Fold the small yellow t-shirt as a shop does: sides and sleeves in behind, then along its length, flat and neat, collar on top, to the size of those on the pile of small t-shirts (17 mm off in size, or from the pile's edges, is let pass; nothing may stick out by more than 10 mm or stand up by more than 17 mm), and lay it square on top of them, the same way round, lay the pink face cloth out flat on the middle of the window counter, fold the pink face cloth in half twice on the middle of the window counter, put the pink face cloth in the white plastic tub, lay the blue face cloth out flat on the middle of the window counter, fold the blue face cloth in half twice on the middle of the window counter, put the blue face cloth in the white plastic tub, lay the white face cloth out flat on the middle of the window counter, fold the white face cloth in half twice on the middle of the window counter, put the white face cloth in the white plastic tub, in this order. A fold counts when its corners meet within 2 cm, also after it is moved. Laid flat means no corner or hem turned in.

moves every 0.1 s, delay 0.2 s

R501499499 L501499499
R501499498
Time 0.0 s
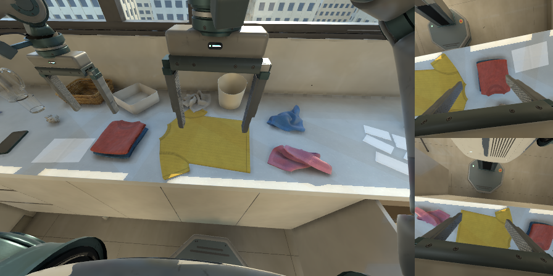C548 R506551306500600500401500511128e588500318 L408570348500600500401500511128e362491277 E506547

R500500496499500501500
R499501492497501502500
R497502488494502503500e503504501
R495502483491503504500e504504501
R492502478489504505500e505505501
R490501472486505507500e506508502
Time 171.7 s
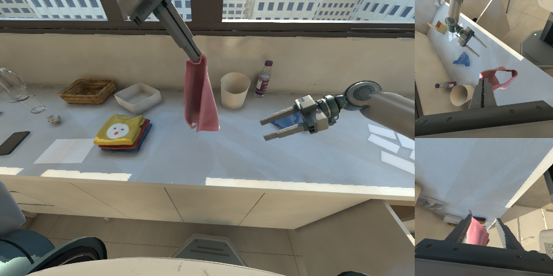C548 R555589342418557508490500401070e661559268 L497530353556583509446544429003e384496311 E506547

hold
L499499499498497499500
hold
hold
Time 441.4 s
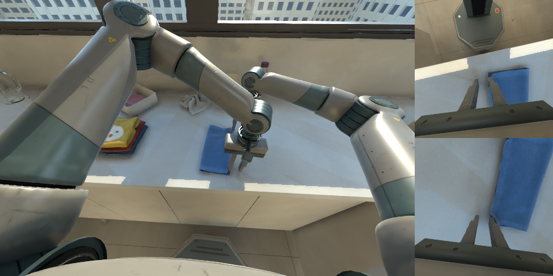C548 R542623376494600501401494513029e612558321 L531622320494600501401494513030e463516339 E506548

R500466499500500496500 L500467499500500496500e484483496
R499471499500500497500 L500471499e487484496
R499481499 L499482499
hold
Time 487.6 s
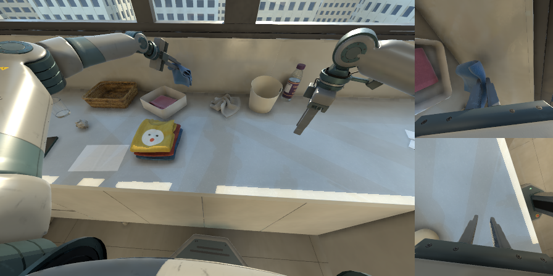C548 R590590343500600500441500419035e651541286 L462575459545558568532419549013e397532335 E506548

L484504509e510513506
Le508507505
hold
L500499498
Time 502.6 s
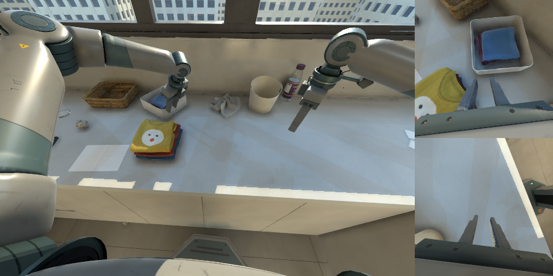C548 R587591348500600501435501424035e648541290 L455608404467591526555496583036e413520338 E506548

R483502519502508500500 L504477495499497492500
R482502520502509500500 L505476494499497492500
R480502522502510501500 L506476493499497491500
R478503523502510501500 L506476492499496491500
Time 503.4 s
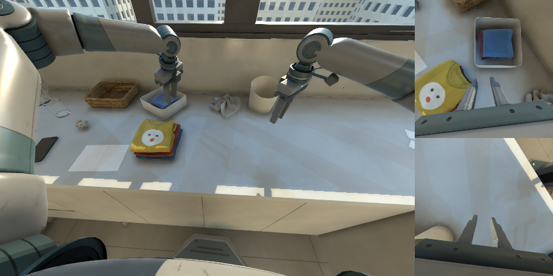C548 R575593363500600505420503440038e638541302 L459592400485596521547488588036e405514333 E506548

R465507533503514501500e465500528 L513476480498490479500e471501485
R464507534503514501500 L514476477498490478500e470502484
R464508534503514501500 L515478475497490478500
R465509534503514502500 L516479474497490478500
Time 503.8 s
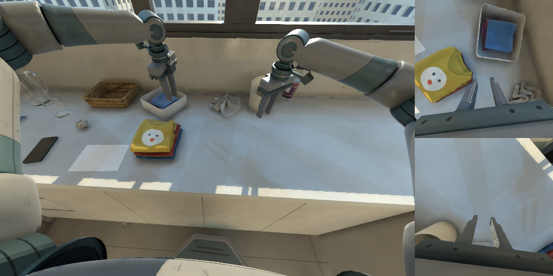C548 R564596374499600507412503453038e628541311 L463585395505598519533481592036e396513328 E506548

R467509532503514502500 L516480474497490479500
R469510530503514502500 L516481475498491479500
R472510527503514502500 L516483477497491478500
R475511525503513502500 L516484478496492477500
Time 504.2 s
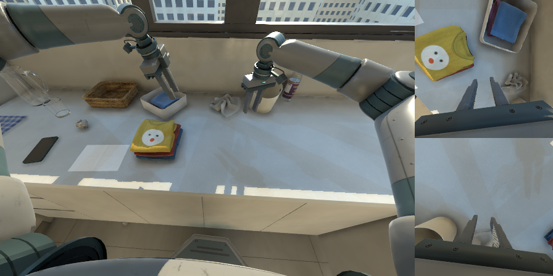C548 R553599385499599510405503469038e616542319 L469578386527595518517477596036e385515322 E506548

R478511523503511501500 L516485479495493477500e474520485
R480511522503510501500 L516486479494494477500e476519485
R481512520502510502500 L515487480494494478500
R483512518502510502500 L515488481495494478500
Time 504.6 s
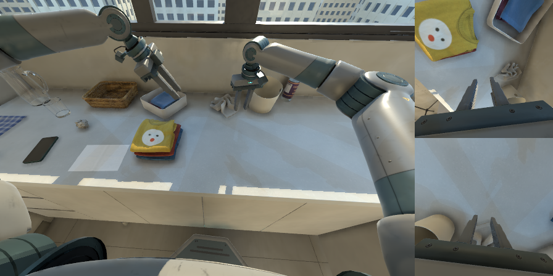C548 R544603394499599513401501483038e606544325 L474573379549585517502479598036e375520316 E506548

R484513516502510502500 L515489482495494479500
R486512515502509501500 L514490482495495480500
R488511513502509501500 L514490483496495481500
R489511512502508502500 L513492484496496482500
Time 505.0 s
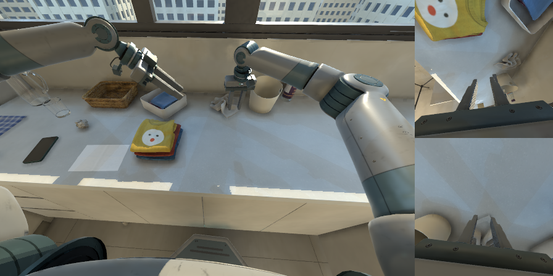C548 R538607401499599514400500495038e597547328 L479569373568572516490487599036e367527310 E506548

R491511511502507502500 L513492485496496484500
R492510509502507501500 L512494486496496485500
R493509508501506501500 L511494487497496487500e492511492
R494508506501506501500 L509495489498497488500
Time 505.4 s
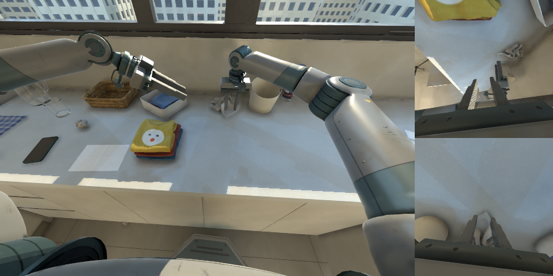C548 R534611405499599516400498504038e592549330 L483567368580557517483494598036e361534306 E506548

R496505504 L507496492499498492500
L504498495
hold
hold
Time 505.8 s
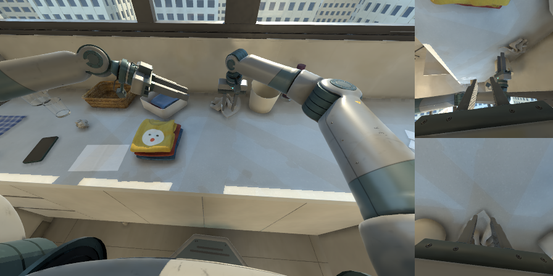C548 R532614408499599517401497510038e588551331 L485566365586547519479499598036e358537303 E506548

hold
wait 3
R503499498e499497501 L503499499
hold
hold
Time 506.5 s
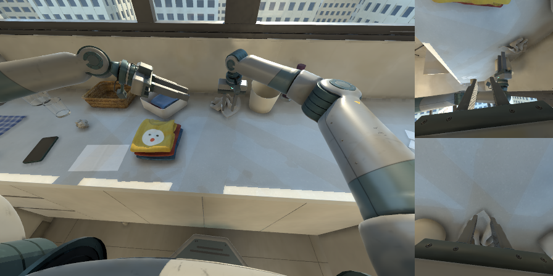C548 R532614408499599517401497510038e588551331 L486566365586547519479500598036e358537303 E506548

hold
hold
R499502500499500500503
R498505501498500500505 L501499498
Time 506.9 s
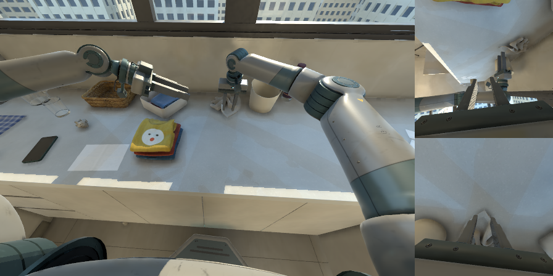C548 R533614408499599517401497510038e589549331 L486565365586547519479500598036e358537303 E506548

R497510502497500499500
R496512503497500499500
R497514503496500498500
R498516503496500498500
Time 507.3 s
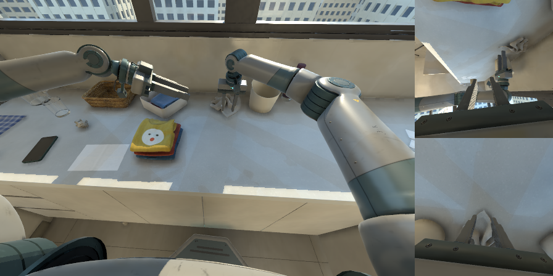C548 R532615408499599515401498511043e586550331 L486565365586547519479500598036e358537303 E506548

R500518503
R501518502499500500503
R502516501500500500500
R502512500
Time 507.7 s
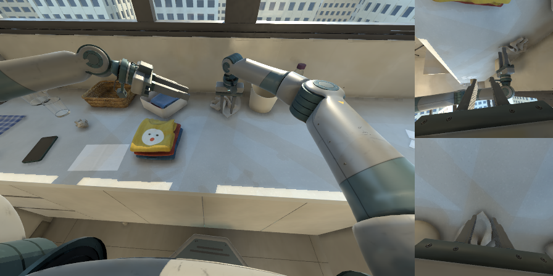C548 R531621410501599510401500510043e579553333 L486565365586547519479500598036e359537303 E506548

R501509500
R500506499
R501503499500500500497
R501501499500500500509
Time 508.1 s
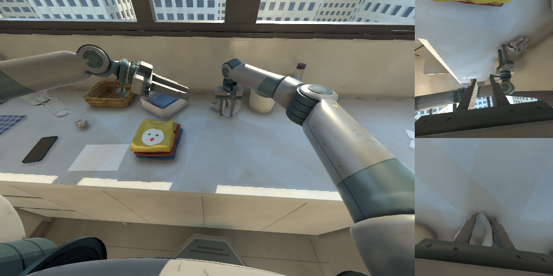C548 R531626411502599510401500510046e578556333 L486565365586547519479500598036e358537303 E506548

hold
hold
hold
hold
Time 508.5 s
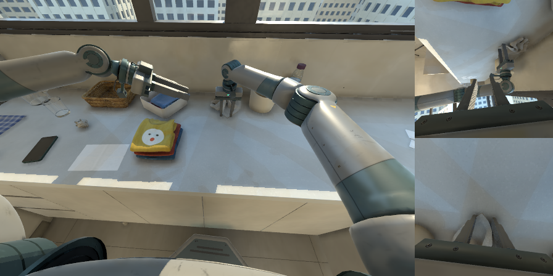C548 R531627411502599510401501510045e578557333 L486565365586547519479500598036e358537303 E506548

hold
R501500498500500501496
R502500498
R503500498500500501496
hold
R503500498500500500496
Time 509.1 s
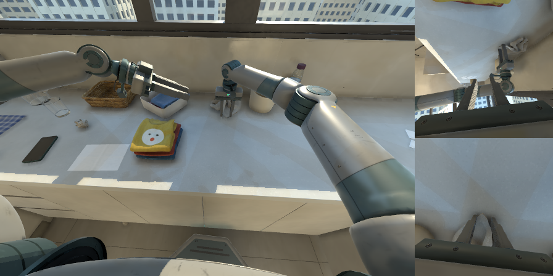C548 R531627411502599510401500510041e578557333 L486565365586547519479500598036e359537303 E506548

hold
R503500499500500500496
R503500499
R503500499500500500496
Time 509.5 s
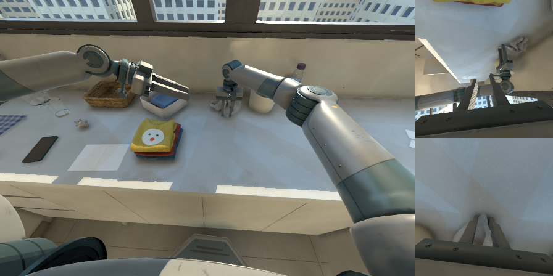C548 R532627411501599510401500510034e578557333 L486565365586547519479500598036e359537303 E506548

R503500498
R503500498501500500496
hold
R503500498500500500496
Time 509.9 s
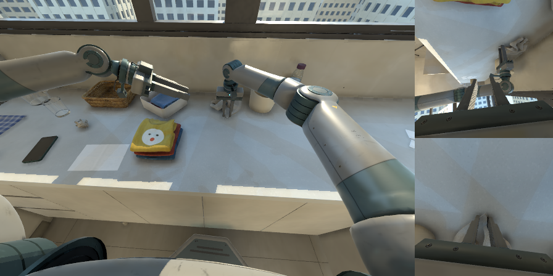C548 R532627411502599510401501510026e579557333 L486565365586547519479500598036e359537303 E506548

hold
R502500499500500501496
hold
R501500499500500501496
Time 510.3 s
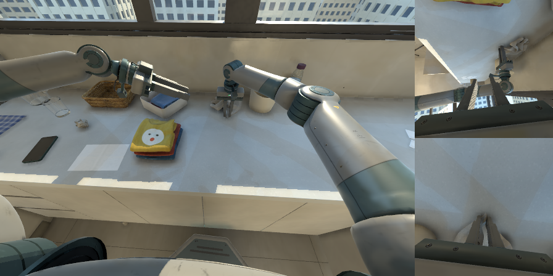C548 R533627411502599510401501510018e580557332 L486565365586547519479500598036e358537303 E506548

R501500499500500500500
R500500498500500500497
hold
R500500498500500500497
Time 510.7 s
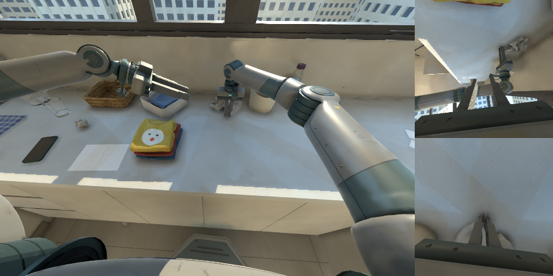C548 R533627411501599510401500510010e580557332 L486565365586547519479500598036e358537303 E506548

hold
hold
R501492499502499500500
R500484498503498500500
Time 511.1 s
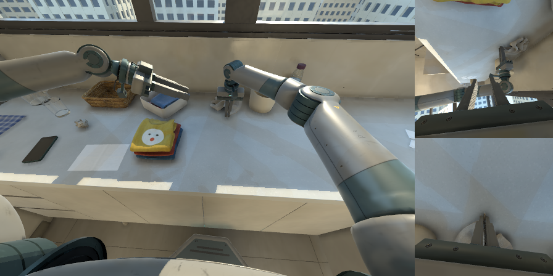C548 R533627411502599510401501510004e580557332 L486565365586547519479500598036e358537303 E506548

R500476498505497500505
R500472498505497500500e510484498
R501469498506497500500
R501466498506496500500
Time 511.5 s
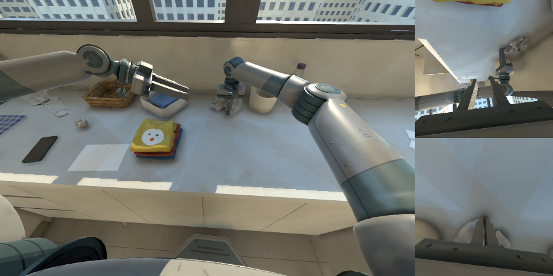C548 R533622410502599514400500508004e582555332 L486565365586547519479500598036e358537303 E506548

R501464497507496500500
R500462496507495500500
R500458496508494500500
R501456496508493501500e516479495
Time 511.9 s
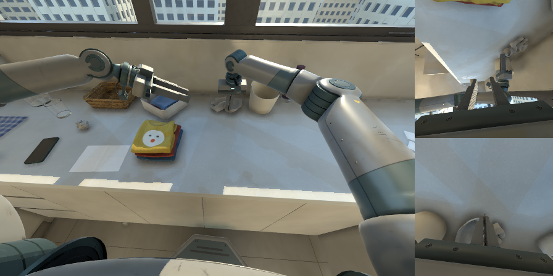C548 R533613410501598522400500504004e588551331 L486567365586547519479500598036e358538303 E506548

R502454495508491501500e517478494
R503453494508489502500e519478493
R503451493508488502500
R504450493508488502500
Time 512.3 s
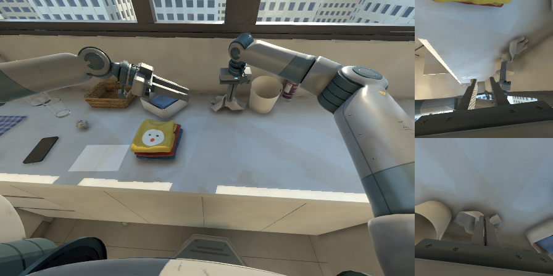C548 R533597409498595531400500495004e594542329 L486566365586547519479500598036e358537303 E506548

R505449492508488502500
R505448491509487502500
R506449490509487502500
R506449489509487502500e522483487
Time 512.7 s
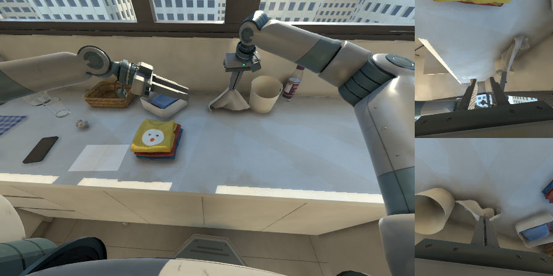C548 R534580407491592539402499481004e602535326 L486565365586547519479500598036e358537303 E506548

R506449488508487502500e520482487
R507449487508486503500e521483486
R508449485508486504500
R510449484508486504500
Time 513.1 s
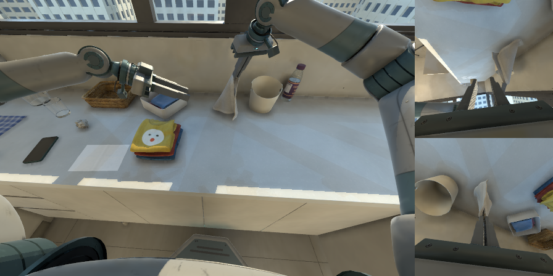C548 R536563404483587547406500466004e610529321 L486566365586547519479500598036e358537303 E506548

R511450482508486504500
R512453481507486504500
R513457480507487504500
R513461479506487504500
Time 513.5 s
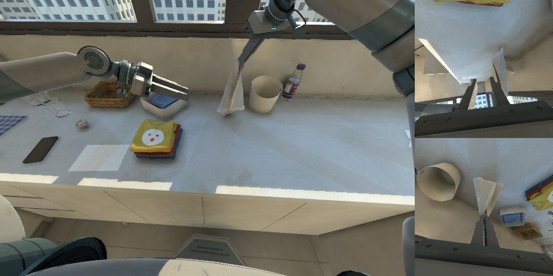C548 R539546399471581551413500451004e618525316 L486565365586547519479500598036e358537303 E506548

R514467478506488504500
R514472478505488504500
R515478478504489504500
R516482477503489503500e520504485
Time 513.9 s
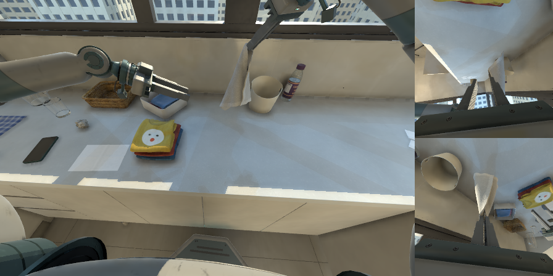C548 R543534392460576552421500439004e625524310 L486565365586547519479500598036e358537303 E506548

R517485476502490502500e520504484
R517487476502491502500e519504484
R516489477502492502500
R515492479502493502500
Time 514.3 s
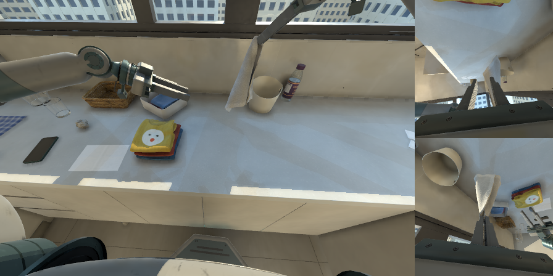C548 R548528385452573549429500430004e632525304 L486566365586547519479500598036e358537303 E506548

R511494485
hold
hold
L500499499
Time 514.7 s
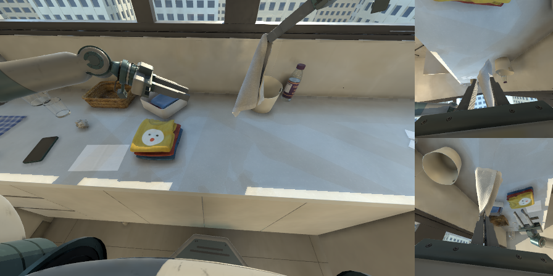C548 R552525379447571547434500425004e638527299 L486565365586547519479500598036e358537303 E506548

hold
hold
hold
hold
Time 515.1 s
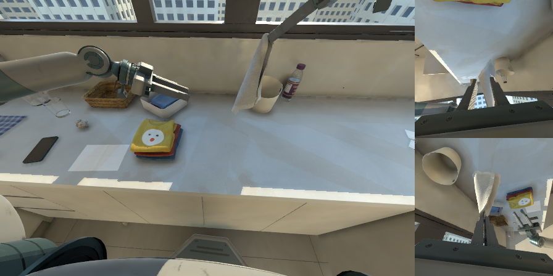C548 R553525378447571547434500425004e639527299 L486565365586547519479500598036e358537303 E506548

B500496500
B500485500
B499470500
B499456500
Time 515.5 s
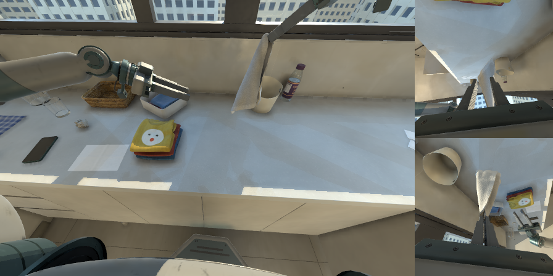C548 R553525378447571547434500425004e639527299 L486565365586547519479500598036e358537303 E506548

B499446500
B499440500
B498439500
B499443500
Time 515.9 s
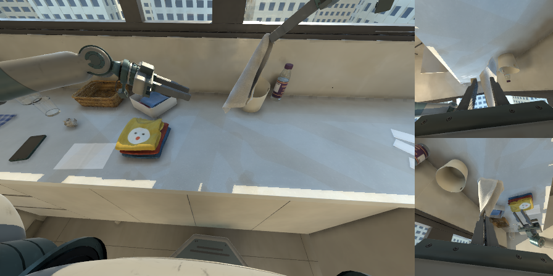C548 R554525378447571547434500425004e636527299 L487565365586547519479499598036e356537304 E506548

B499451500
B499463500
B499476500
hold
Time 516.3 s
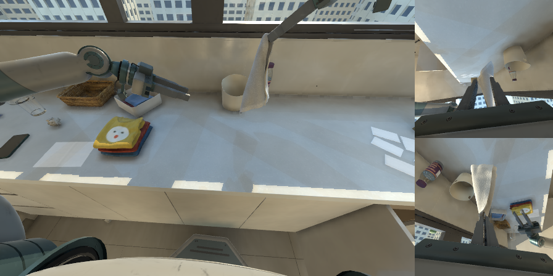C548 R552525379447570547434500425004e635527300 L486565365586547519479499598036e355537304 E506548

hold
hold
hold
hold
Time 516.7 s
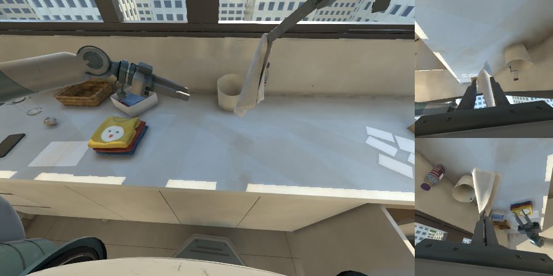C548 R552525379447571547434500425004e638527299 L485565365586547519479500598036e358538303 E506548

hold
hold
hold
hold
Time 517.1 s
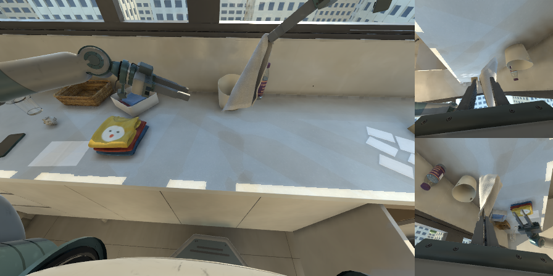C548 R553525379447571547434500425004e638527299 L486565365586547519479499598036e358537303 E506548

hold
hold
hold
hold
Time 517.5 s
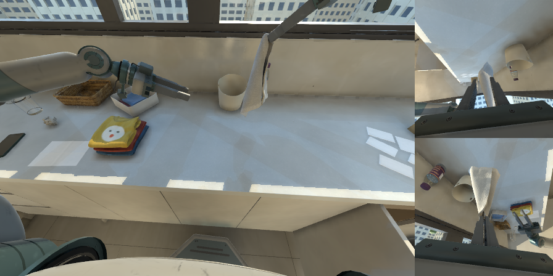C548 R553525379447571547434500425004e639527299 L486565365586547519479500598036e358537303 E506548

hold
hold
hold
hold
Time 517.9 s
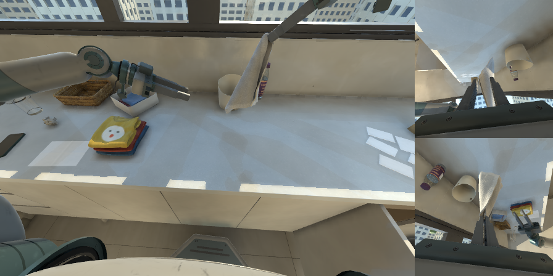C548 R553525379447571547434500425004e638527299 L486565365586547519479500598036e358537303 E506548

hold
hold
hold
hold
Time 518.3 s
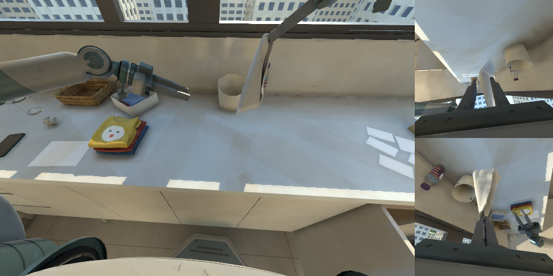C548 R553525379447571547434500425004e638527299 L486565365586547519479500598036e358537303 E506548

hold
hold
hold
hold
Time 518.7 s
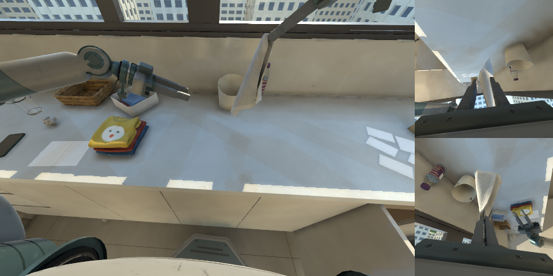C548 R553525379447571547434500425004e638527299 L486565365586547519479500598036e358537303 E506548

hold
hold
hold
hold
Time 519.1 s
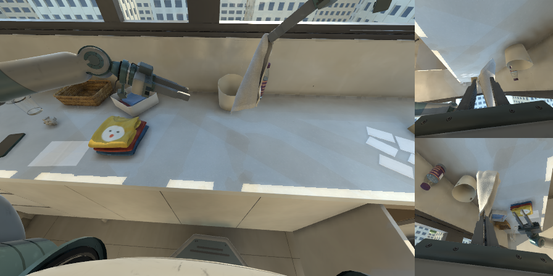C548 R553525379447571547434500425004e638527299 L486565365586547519479500598036e358537303 E506548

hold
hold
hold
hold
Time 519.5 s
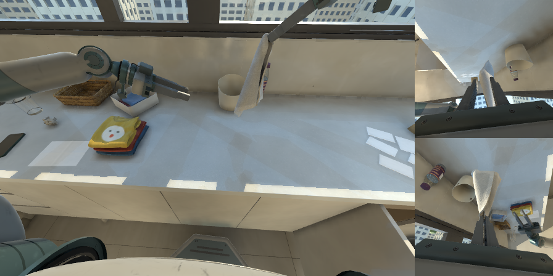C548 R553525379447571547434500425004e638527299 L486565365586547519479500598036e358537303 E506548

hold
hold
hold
hold
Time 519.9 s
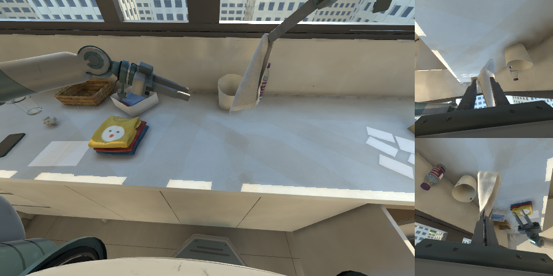C548 R553525379447571547434500425004e638527299 L486565365586547519479500598036e358537303 E506548

hold
hold
hold
hold
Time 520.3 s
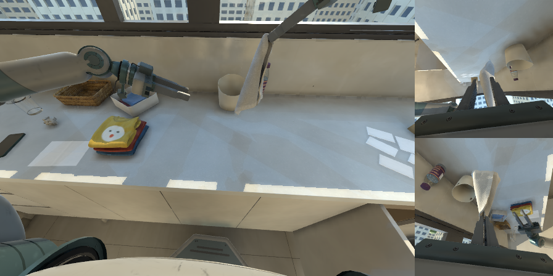C548 R553525379447571547434500425004e638527299 L486565365586547519479500598036e358537303 E506548

hold
hold
hold
hold
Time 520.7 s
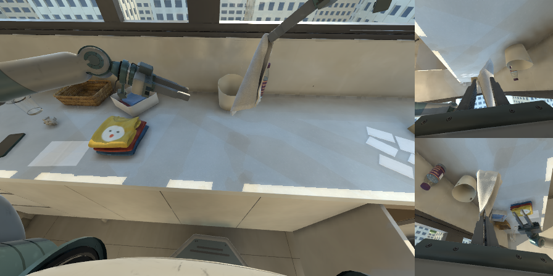C548 R553525379447571547434500425004e638527299 L486565365586547519479500598036e358537303 E506548

hold
hold
hold
hold
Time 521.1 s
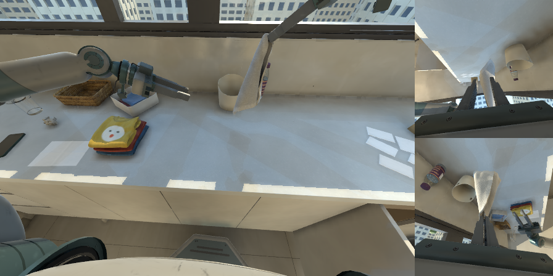C548 R553525379447571547434500425004e638527299 L486565365586547519479500598036e358537303 E506548

hold
hold
hold
hold
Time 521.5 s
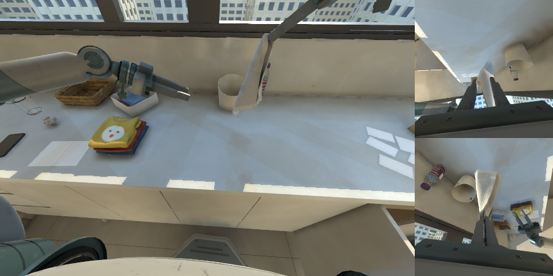C548 R553525379447571547434500425004e638527299 L486565365586547519479500598036e358537303 E506548

hold
hold
hold
hold
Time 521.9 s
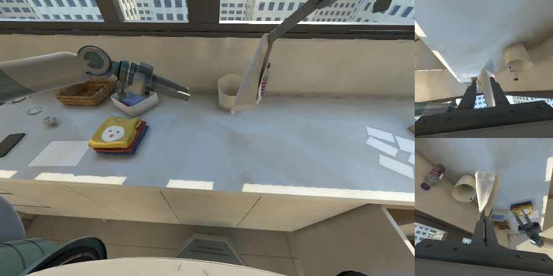C548 R553525379447571547434500425004e638527299 L486565365586547519479500598036e358537303 E506548

hold
hold
hold
hold
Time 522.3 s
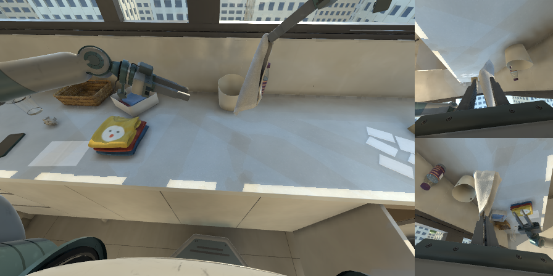C548 R553525379447571547434500425004e638527299 L486565365586547519479500598036e358537303 E506548

hold
hold
hold
hold
